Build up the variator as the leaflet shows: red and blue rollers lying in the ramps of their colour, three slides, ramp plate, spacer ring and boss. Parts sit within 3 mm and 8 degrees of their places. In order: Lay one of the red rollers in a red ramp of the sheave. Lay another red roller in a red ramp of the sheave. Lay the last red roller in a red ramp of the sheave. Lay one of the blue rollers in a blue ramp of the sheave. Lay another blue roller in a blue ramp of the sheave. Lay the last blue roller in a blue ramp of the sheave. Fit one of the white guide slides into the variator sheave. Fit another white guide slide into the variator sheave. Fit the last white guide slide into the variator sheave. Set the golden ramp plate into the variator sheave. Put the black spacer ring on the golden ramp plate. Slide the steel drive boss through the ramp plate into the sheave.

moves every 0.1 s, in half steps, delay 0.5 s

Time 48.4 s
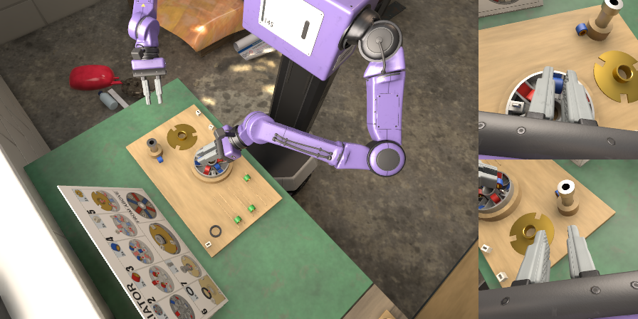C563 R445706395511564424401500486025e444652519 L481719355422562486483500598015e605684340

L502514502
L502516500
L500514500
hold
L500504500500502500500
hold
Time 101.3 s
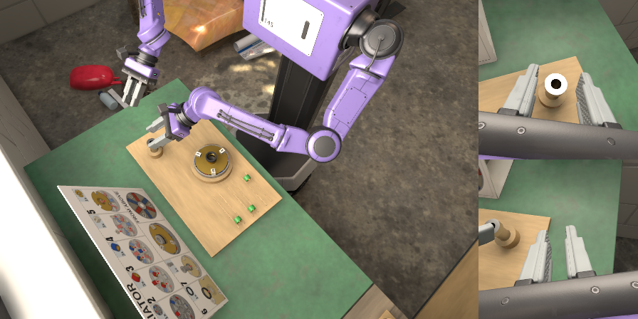C563 R426706394461564434414500552021e442654513 L444712367423561483478500598048e566688352

L500500500500500500477
hold
hold
hold
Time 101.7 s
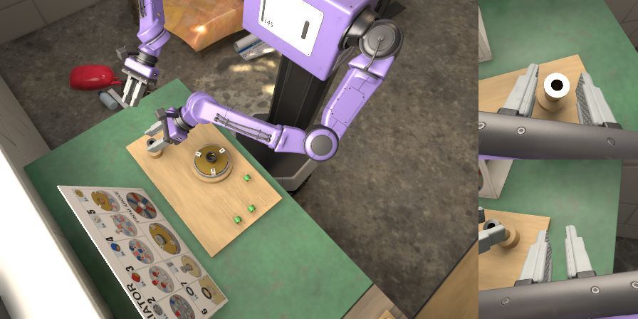C563 R426706394461564434414500552021e442654513 L442716367423561483478500598048e565689354

hold
hold
hold
hold
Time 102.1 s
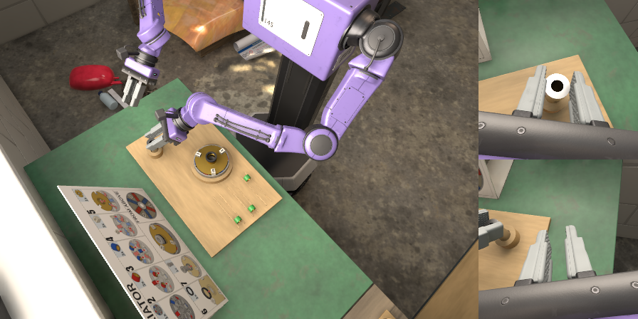C563 R426706394461564434414500551021e442654513 L442716367423561483478500598030e565689354

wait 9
L502488500
L502474500e497494497
L502448500e496484491
L508426498e494476483
L529416494500494500500
L559420487500486500500
L588440479500476500500
L608464477500472500500
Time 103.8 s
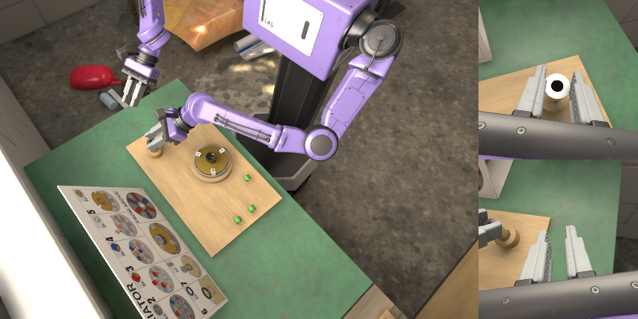C563 R425706394461564434414500551021e442654513 L442715366423561483478500598031e565688354

L619482472500468500500e574498465
L621492474500468500500e578500471
L623494471500468500500e578494473
L621496474500468500500e576490475
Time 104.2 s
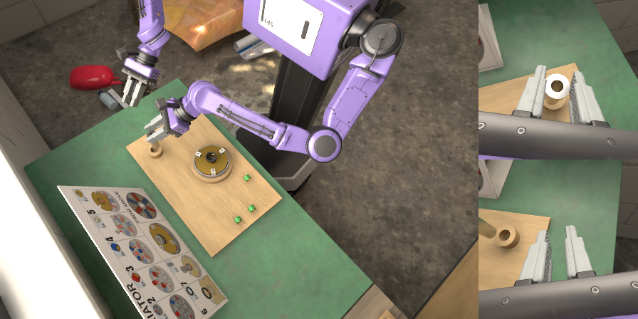C563 R425706394461564434414500551021e441654513 L446703366423561481475500597031e566684350

L613500473500470498500e571488478
L598506479500472498500
L566516484
L535522492500490500500
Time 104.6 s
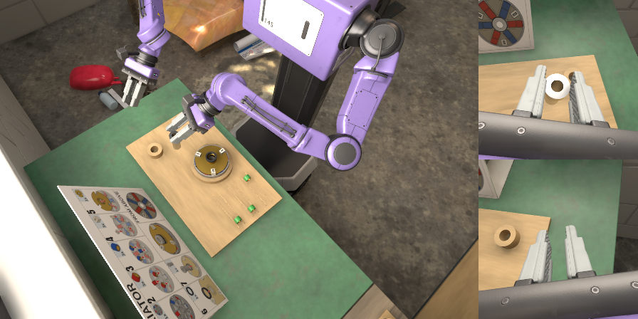C563 R426706394461564434414500551021e442654513 L465698361427561468460500591031e578683343

L514520497
L504510499500498500500
hold
hold
